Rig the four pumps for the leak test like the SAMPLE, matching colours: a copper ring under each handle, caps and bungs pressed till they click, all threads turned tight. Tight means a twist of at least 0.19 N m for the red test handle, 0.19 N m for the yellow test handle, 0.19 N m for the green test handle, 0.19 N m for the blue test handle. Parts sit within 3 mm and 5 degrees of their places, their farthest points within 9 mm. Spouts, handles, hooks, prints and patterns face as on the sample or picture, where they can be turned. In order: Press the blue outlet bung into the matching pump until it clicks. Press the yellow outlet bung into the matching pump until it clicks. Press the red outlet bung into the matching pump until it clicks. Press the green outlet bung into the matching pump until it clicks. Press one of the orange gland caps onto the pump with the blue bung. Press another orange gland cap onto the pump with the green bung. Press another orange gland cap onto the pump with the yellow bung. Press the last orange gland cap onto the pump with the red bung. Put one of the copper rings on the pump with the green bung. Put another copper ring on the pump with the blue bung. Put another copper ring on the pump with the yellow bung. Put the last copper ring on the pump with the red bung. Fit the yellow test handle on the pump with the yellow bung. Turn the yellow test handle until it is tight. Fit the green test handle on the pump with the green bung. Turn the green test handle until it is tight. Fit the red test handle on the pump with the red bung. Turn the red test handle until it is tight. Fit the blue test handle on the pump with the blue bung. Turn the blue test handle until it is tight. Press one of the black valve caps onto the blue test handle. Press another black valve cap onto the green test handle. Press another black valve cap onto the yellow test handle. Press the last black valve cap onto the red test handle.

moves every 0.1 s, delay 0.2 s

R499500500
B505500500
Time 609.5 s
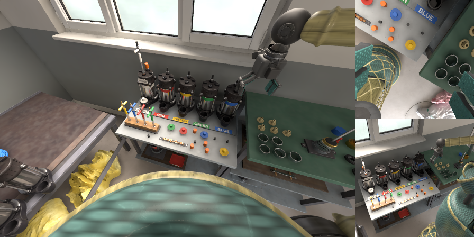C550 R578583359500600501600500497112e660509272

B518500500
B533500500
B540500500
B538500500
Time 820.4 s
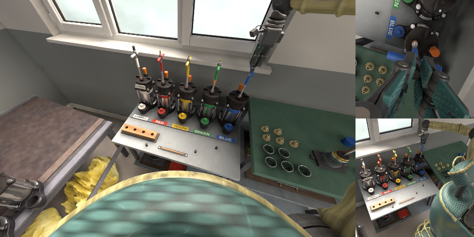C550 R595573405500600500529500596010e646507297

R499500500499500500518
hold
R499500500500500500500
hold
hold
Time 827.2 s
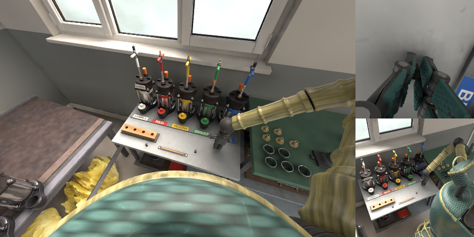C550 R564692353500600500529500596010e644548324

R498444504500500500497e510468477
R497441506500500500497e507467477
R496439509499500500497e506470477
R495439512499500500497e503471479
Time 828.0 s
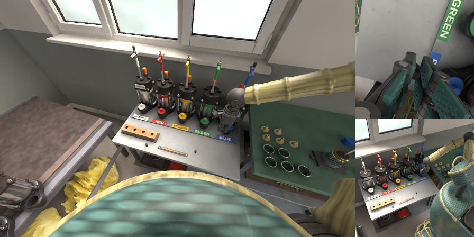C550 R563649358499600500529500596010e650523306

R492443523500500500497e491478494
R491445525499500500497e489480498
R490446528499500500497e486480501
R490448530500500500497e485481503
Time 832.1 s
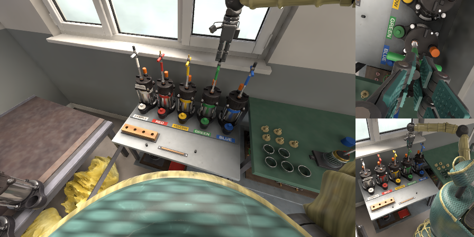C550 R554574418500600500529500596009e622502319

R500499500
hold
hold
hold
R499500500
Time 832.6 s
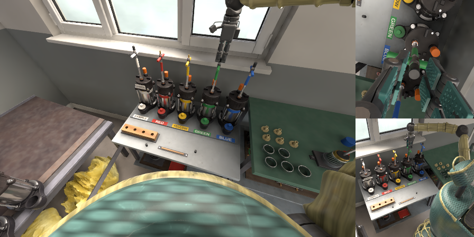C550 R554574418500600500529500596027e621501319

hold
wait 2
R499492499
R498483497500500500504
R495478487e504492490
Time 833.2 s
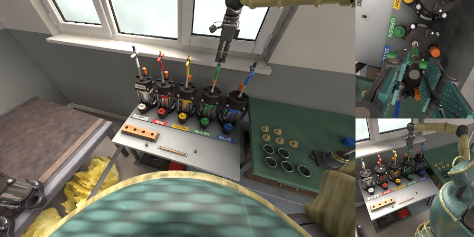C550 R554574418500600500529501596028e621501319

R492481475e508491485
R489495465e511492483
R486512459e513495483
R486528458e514500487
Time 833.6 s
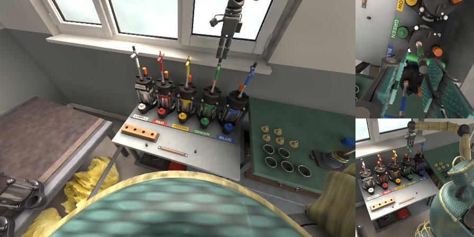C550 R552566413500600500529500596032e623498315

R486540459500500500500e513504491
R486547461e511507496
R487549464e508509501
R487551466e505509504
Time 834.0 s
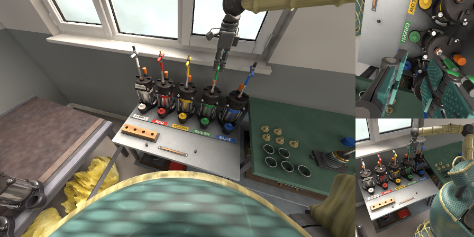C550 R547574397500600500529500596032e628497309

R488552468e503510507
R489552470e501511509
R489554470e498512512
R489553471e495512514
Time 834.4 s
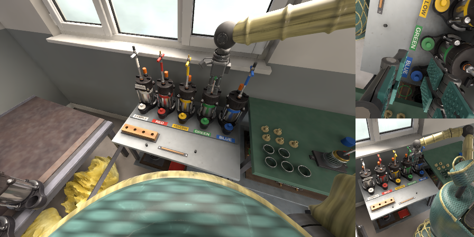C550 R541596382500600501529499596032e631501310

R490554471e493513517
R490554472e490514520
R490554474e488515522
R491554475e485518524
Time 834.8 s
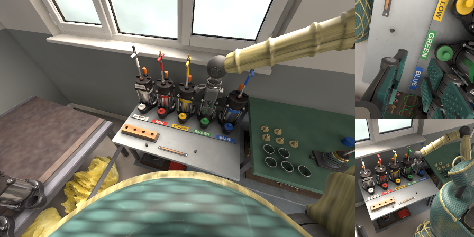C550 R536622368500600500529500596032e629506317

R491555475e483522527
R492556477500500500500e482525528
R492556479e480529529
R493557481e481534529
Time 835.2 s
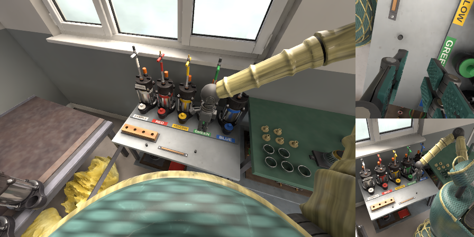C550 R532647357500600500529500596032e622514328

R494556484e481537528
R497551488e485537523
R498543492e491534517
R499531495
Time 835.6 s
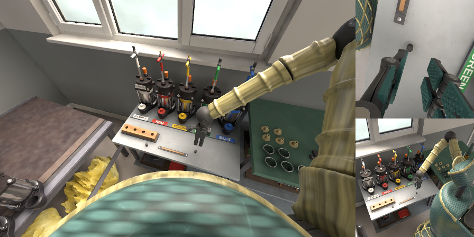C550 R529672348500600500529500596032e613528340

R499520498
R499509500
hold
R500500500
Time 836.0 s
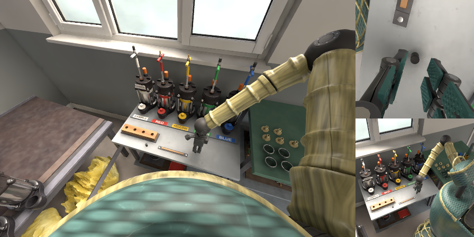C550 R528686346500600500529500596032e610539346

hold
R500501500
R498508500
R496516500
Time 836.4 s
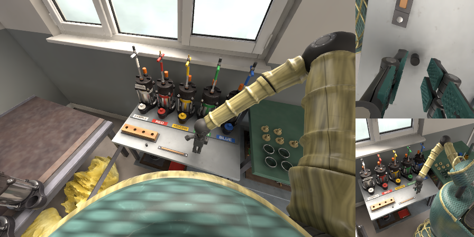C550 R528687346500600500529500596032e610540347

R497520500
R499518500e497518505
R500511500
hold
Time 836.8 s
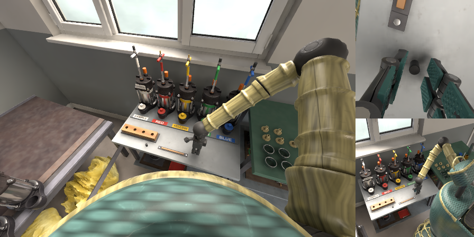C550 R528694346500600500529500596032e607545349

hold
R499499499500500500475
hold
hold
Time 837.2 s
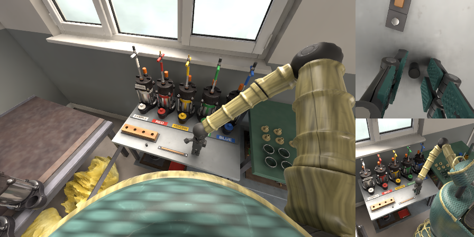C550 R528696346500600500529500596032e607548350

hold
hold
R500500500500500500496
hold
hold
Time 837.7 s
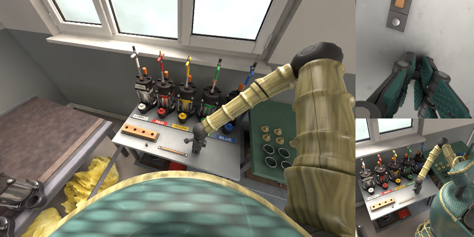C550 R527696346500600500529500596010e607548350

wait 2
R499491500
R499481500
R499467501e505473491
R499457503e509465486
R498447507e508458482
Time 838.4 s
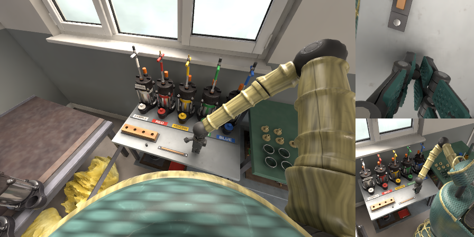C550 R527692346500600500529500596010e608544348

R496441512e508455479
R494438516e508457478
R493440519e508463478
R493442523e508469479
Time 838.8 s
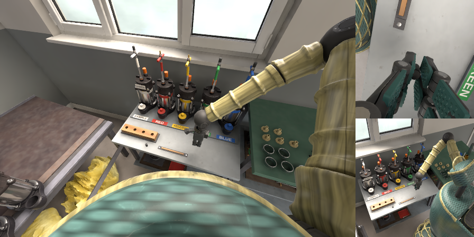C550 R527673348500600500529500596010e611527341

R492443526e507474481
R491443528e505477483
R490444531e502480486
R490446532e500484489
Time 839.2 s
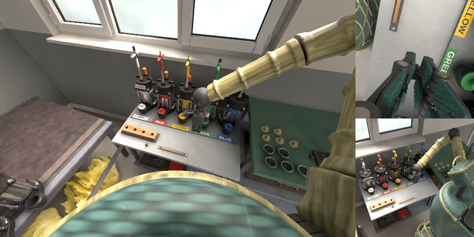C550 R524644358500600500529500596010e615513332

R490447533e497486492
R489448535e493487495
R489448536e490488498
R488448538e488489500
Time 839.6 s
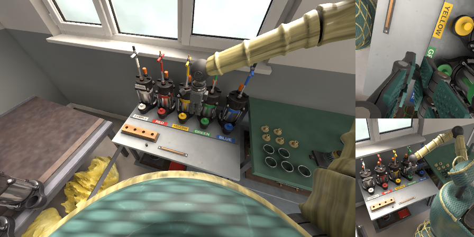C550 R520623370500600500529500596010e616505326

R489450539e485490501
R489451539e483491503
R489451541e481493506
R490452543e478494508
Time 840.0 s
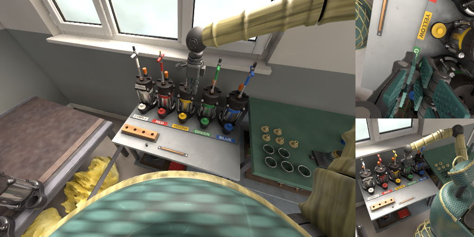C550 R516601385500600499529501596010e611500326

R491455544e475495509
R492459546e473498512
R494463548e471501515
R497473548e473505516
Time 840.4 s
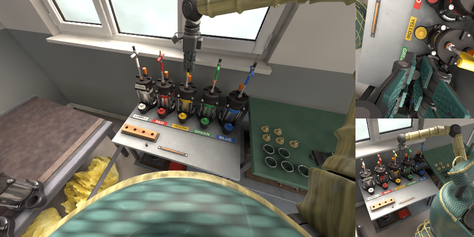C550 R511577405500600499529501596010e602497329

R500485543e476509515
R503496532e483509512
R504502521e491508508
R503503511
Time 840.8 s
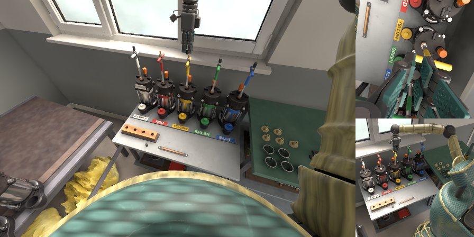C550 R510564425500600499529501596010e590499336

hold
hold
hold
R503506500
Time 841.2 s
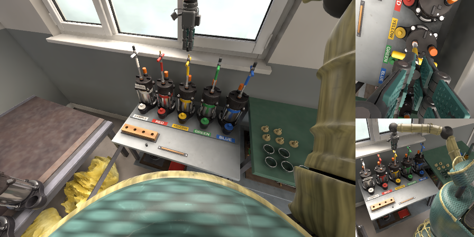C550 R511565431500600500529500596010e587502338

R506511500
R505512500
R502509500
R500507500
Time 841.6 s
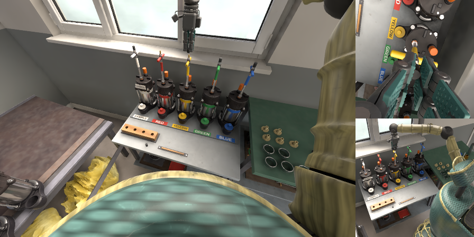C550 R512567431500600500529500596010e589502338

R499508500
R500513500
R500517500
R500517500
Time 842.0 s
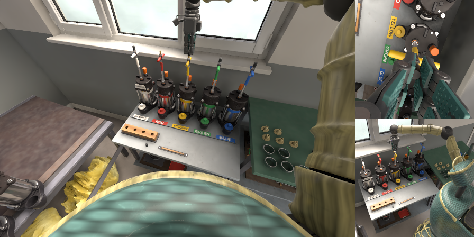C550 R513570431500600500529500596010e589503339

R500519501e504509504
R500520501
R500519501
R500511501
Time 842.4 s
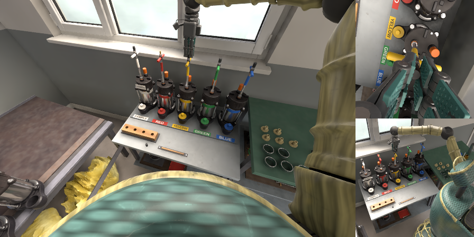C550 R513574432500600501529499596010e590505340

R500504501
R500502501
hold
hold
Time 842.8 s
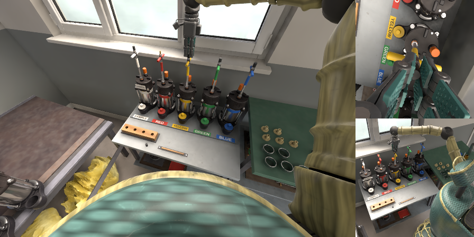C550 R513574431500600500529500596010e590504339

R500501500
R500500500500500500518
hold
hold
hold
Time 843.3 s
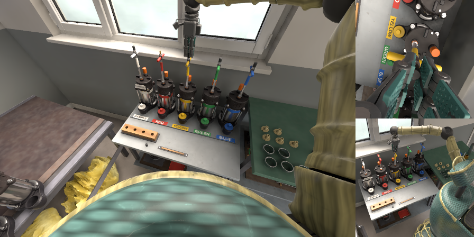C550 R513574431500600500529500596016e590504339

hold
hold
R499492499
R498483497500500500504
R494478487
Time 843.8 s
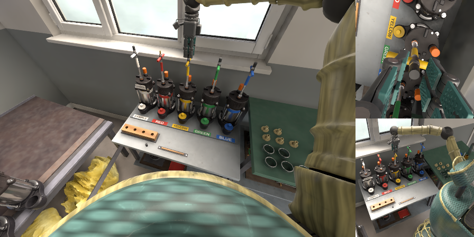C550 R513574431500600500529500596028e590504339

R489481476e505487490
R482494467e506489490
R475509462e503491492
R470524460e498494496
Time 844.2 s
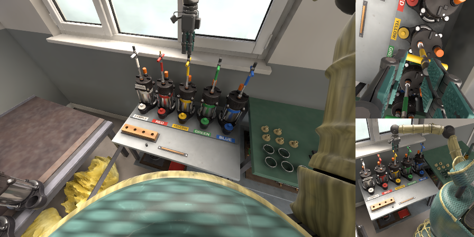C550 R509566424500600500529500596032e591500336

R467533462e494498501
R468539465e491501505
R469543467e488504507
R469544470e485506509
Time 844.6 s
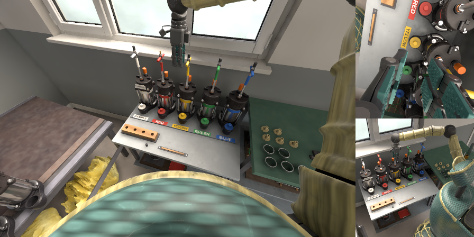C550 R496577407500600500529499596032e590497334

R469545471e482507511
R470546471e479508512
R471547472e477510512
R472547474e474511513
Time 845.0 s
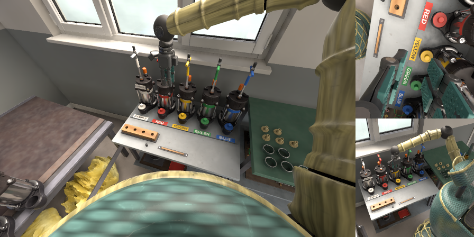C550 R483597394500600500529500596032e583499337

R472548474e472513514
R471548474e470514514
R472549475e467516514
R473550475e465517513
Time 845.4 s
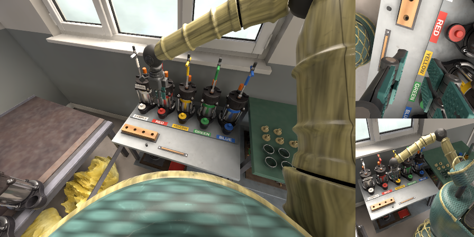C550 R471617382500600500529500596032e572503343

R474550476e464519513
R474550476e462521512
R476551478e462523511
R477553478e461526510
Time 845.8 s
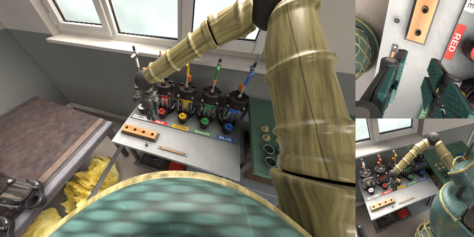C550 R459640372500600500529500596032e556511349

R478554480e460528509
R480555482e461531508
R484554485e465532507
R488550488e471532506
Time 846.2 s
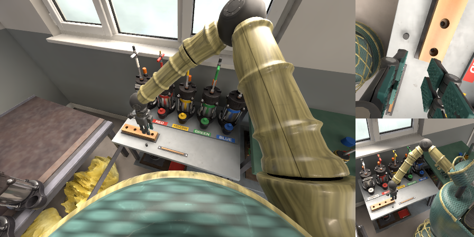C550 R449663363500600500529500596032e539522353

R492542492e477527504
R496531496e483519502
R498519498e492513502
R500509500
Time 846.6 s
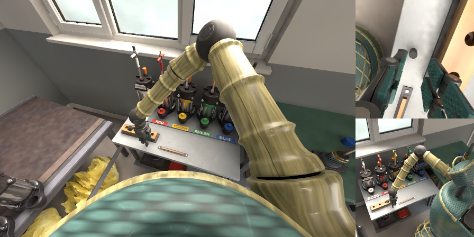C550 R444683358500600499529501596032e526535356

hold
hold
hold
R496508499
R493517499
